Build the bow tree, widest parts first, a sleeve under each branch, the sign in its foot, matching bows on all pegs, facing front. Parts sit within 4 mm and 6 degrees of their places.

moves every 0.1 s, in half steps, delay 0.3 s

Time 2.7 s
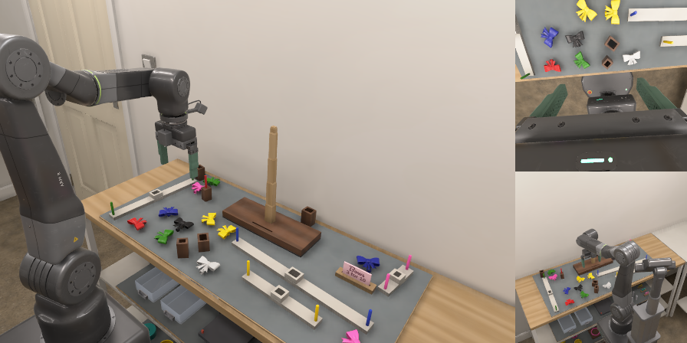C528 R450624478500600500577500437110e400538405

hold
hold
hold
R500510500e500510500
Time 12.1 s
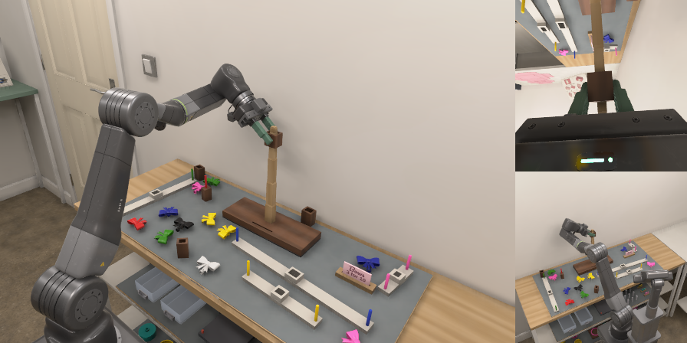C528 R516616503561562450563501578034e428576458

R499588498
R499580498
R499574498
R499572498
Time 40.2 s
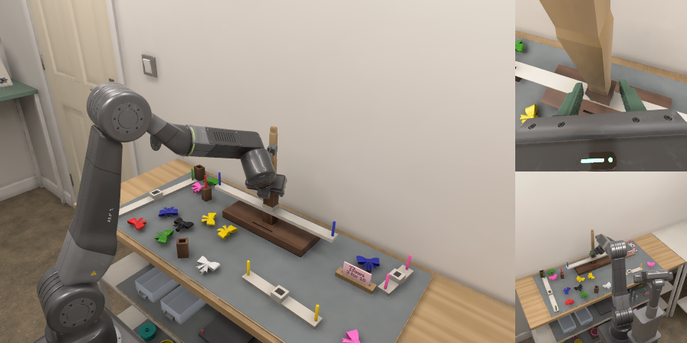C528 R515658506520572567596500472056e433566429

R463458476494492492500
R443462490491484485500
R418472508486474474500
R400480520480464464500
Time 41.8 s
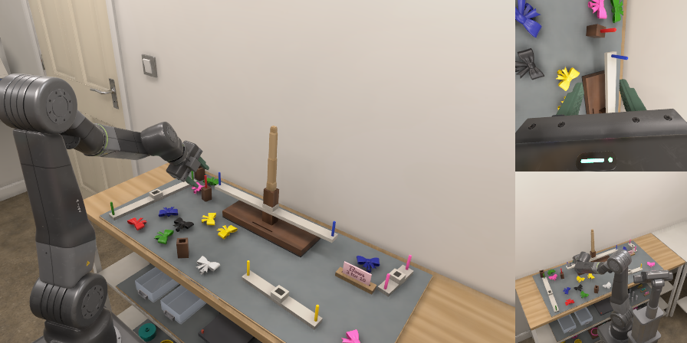C528 R454652518539578550533438571056e402558418

R415542541471448451500
R415544542471450451500
R415550544473452452500
R415554544476454457500
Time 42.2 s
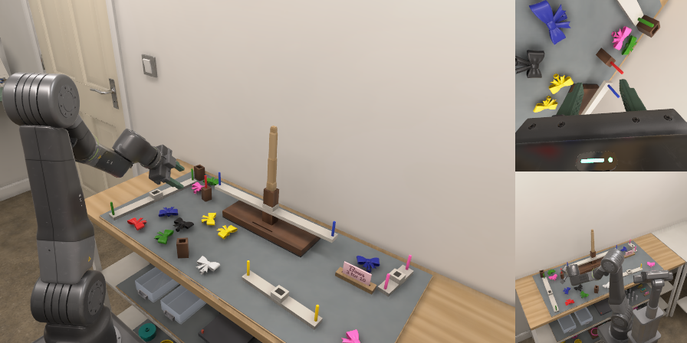C528 R437659526548572550481453586056e399560429

R422554540480460464500
R432550534483470471500
R446546526486478480500
R458542520491484487500
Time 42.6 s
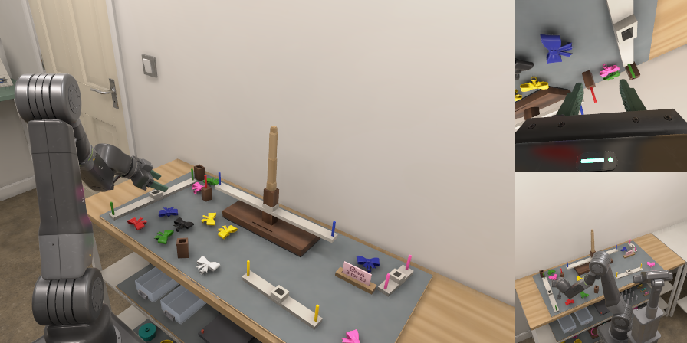C528 R418670535554565554441483579056e393566446

R474532512496490493500
R486522505
R496510501
hold
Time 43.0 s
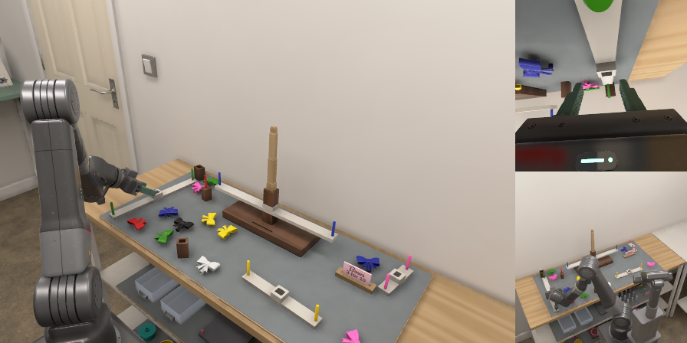C528 R407680541555562556429499570056e387571456

hold
hold
hold
hold
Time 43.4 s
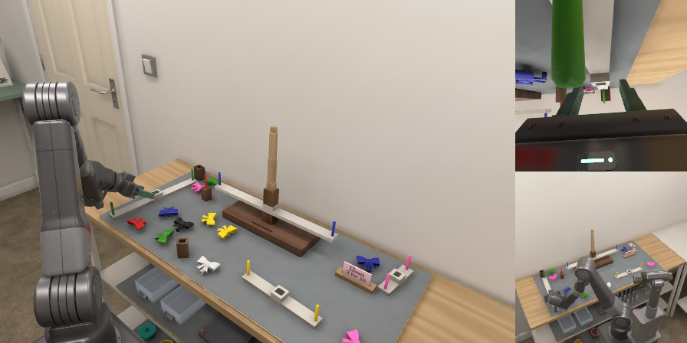C528 R406682542554562557428500569056e386572458

R502498499
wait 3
R511508507500500498490
R521520516
R527526523
R527526523
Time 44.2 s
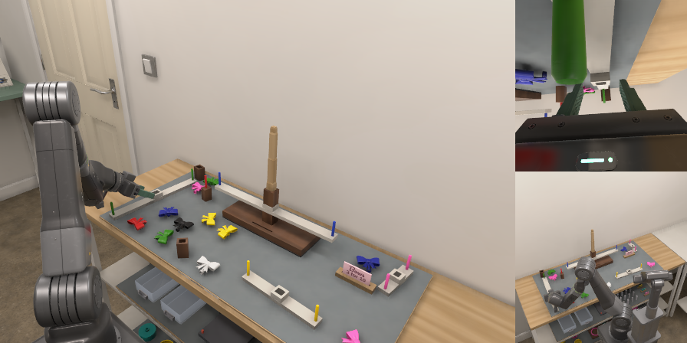C528 R406682542554562557428500569056e387572458

R520520518
R512512509
R505504503
R502500500
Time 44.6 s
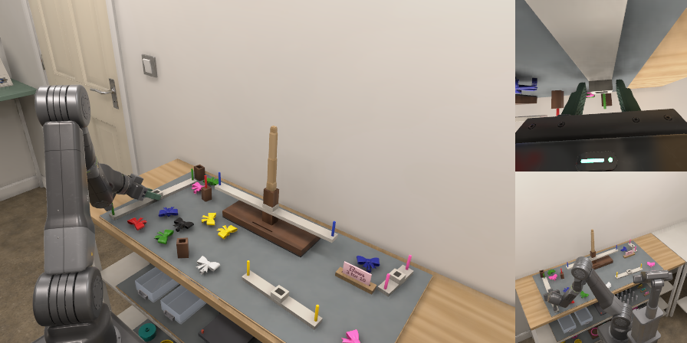C528 R412688547555561557428501569046e389576464

hold
hold
R500498498500500500480
hold
hold
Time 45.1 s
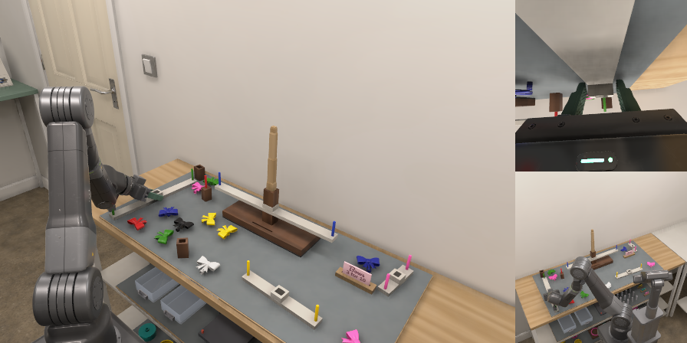C528 R412689548555561557428500569046e390577466

hold
hold
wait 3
R500496498
R500484498
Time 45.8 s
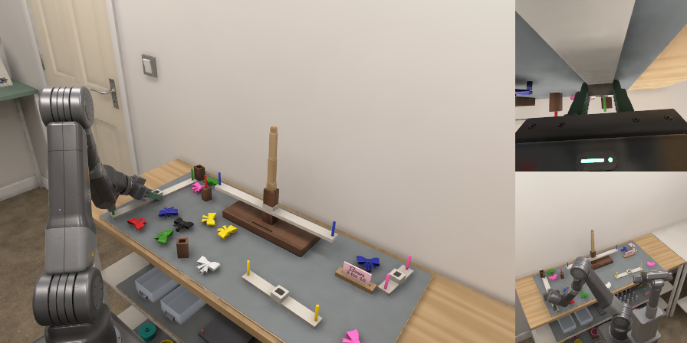C528 R412689548555561557428500569034e390577466

R500466498500500500490
R501436496
R502410492502502500500
R510400484508510500500
R519404472513518497500
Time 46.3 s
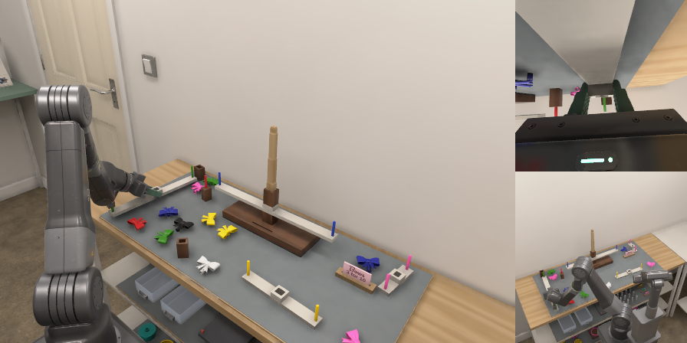C528 R413682548555562557428501569034e390574461

R535410453519530497500
R547416436526542496500
R554424425526548496500
R555428423524552496500
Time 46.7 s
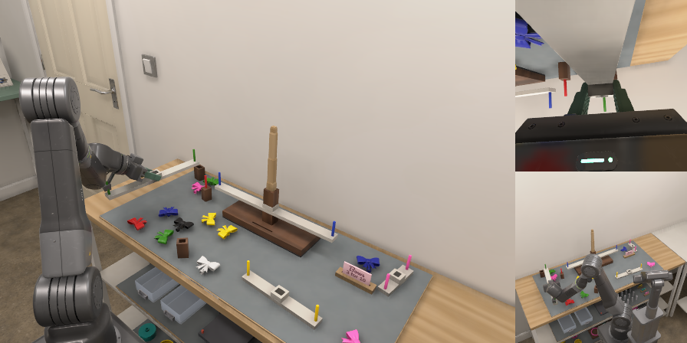C528 R416664544560558555435496576034e390568450

R557430422521554497500
R559430422516556500500
R564426425510558501500
R568422428504558501500
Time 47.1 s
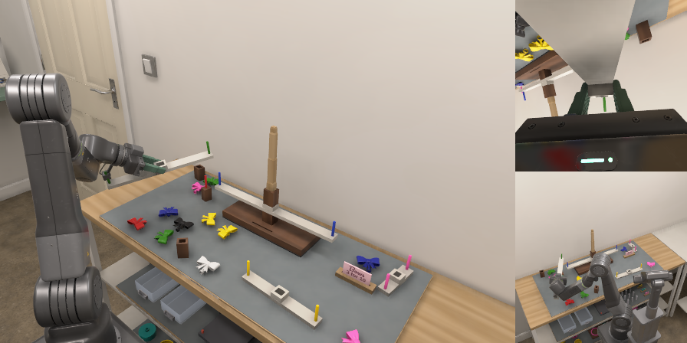C528 R428647526580547537469480593034e392562436

R575416430498558501500
R583410434496556501500
R591410443494548500500
R597414450496540501500
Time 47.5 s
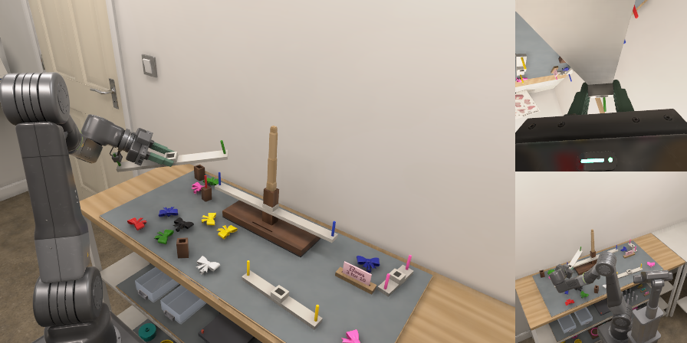C528 R440633513588547508504476597034e394560430

R604418462500528500500
R609422476504516501500
R615430492505510503500
R623440504507510506500
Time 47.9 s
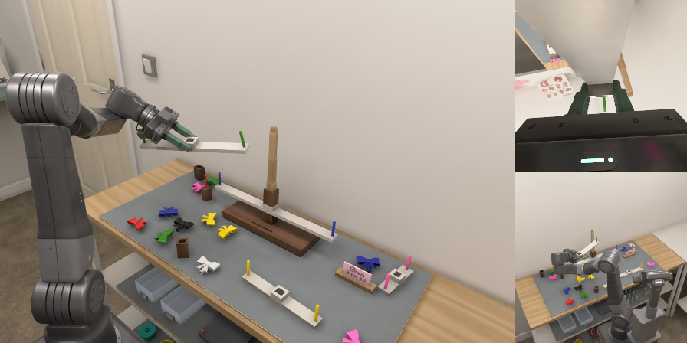C528 R462612501584549476537479590034e400560428

R629454514504514509500
R628466516500516515500
R620478514492518516500
R609488509485518517500
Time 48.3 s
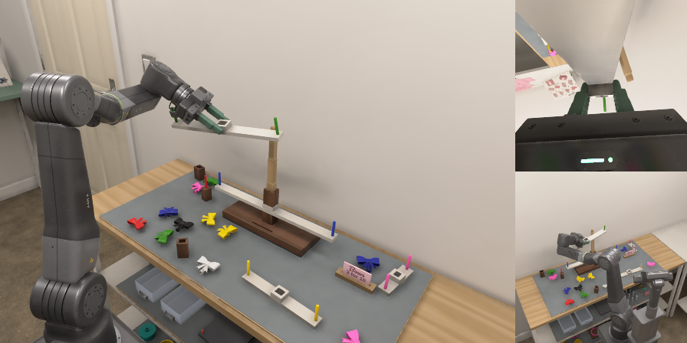C528 R484601501580554472545478587034e405560431

R587498506484516515500
R566500500486512513500
R540500498490508508500
R523502498493506504500
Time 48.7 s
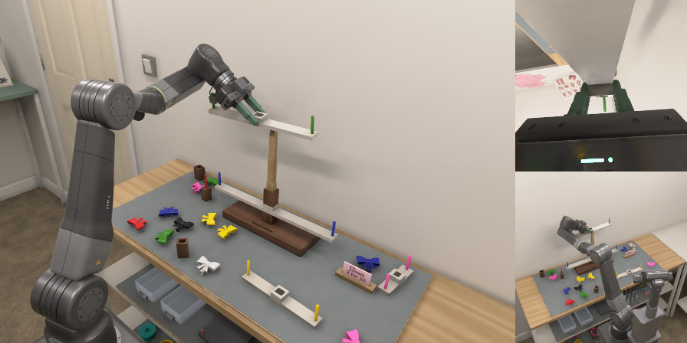C528 R508597504567561458558491581034e419568448

R509502498
hold
hold
hold
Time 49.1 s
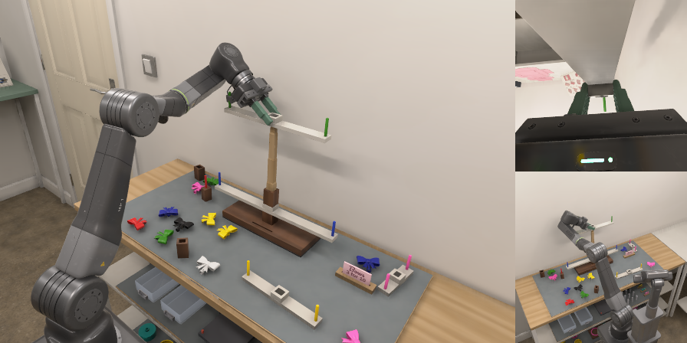C528 R516598504561562450563500577034e429577459

R500500498
hold
hold
R499498498498500501500
R499506498
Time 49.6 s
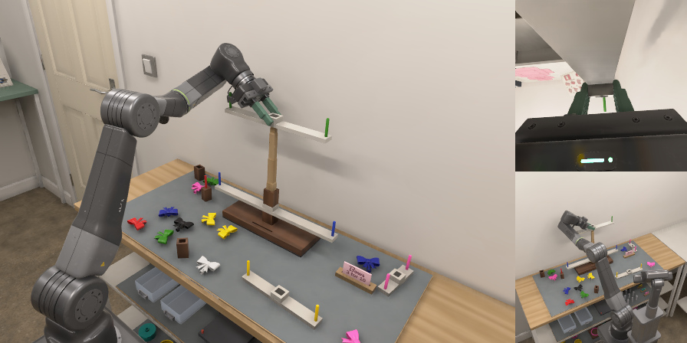C528 R516598504561562450563500577034e429577459

R499518498
R499538498
R498560500
R498580500
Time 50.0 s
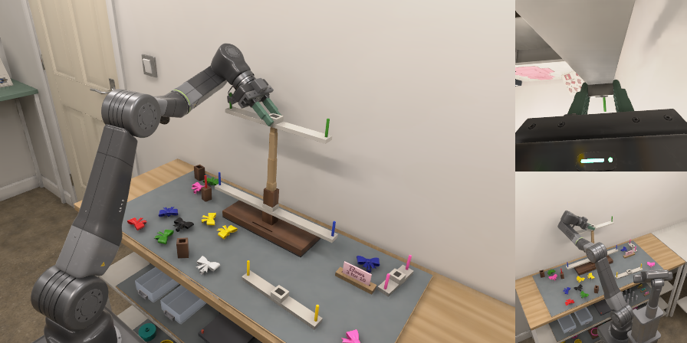C528 R516600504561561450563501577034e429577459

R499586498
R499584498
R499578498
R499576498
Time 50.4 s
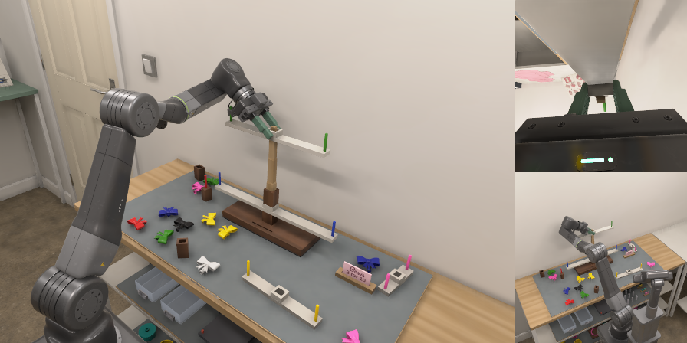C528 R516614504561561449563501577034e428577459

R499574498
R498568500
R498562500
R499554498
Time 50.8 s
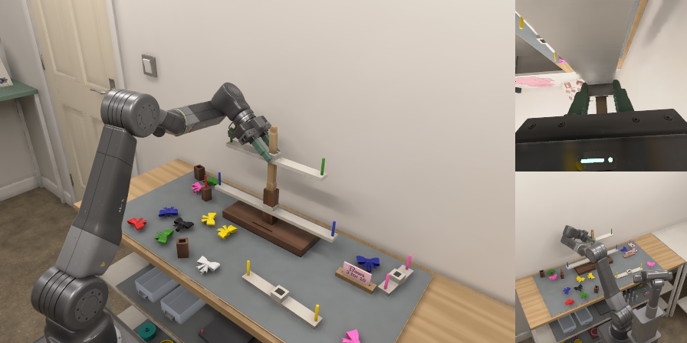C528 R516631504561561449563501577034e429578460

R499548498
R499540498
R499532498
R500524498
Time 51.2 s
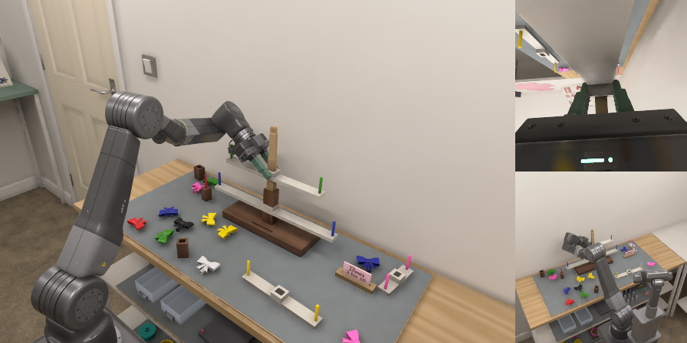C528 R516644504561561450563501577034e431580463

R500514498
R500508498
hold
hold
